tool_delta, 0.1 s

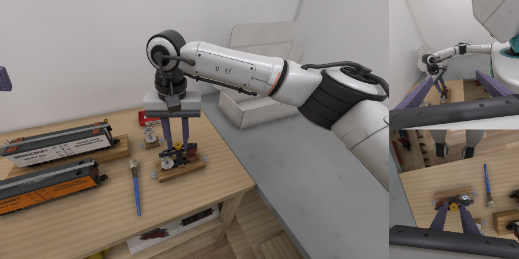R -51 336 309, 0 100 0, -100 0 -1, 35. L -174 67 87, 83 32 46, 46 7 -88, 128. Base. Camera 452, 0 67 75, 100 0 0

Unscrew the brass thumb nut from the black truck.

R500500500500500554500 L500500500
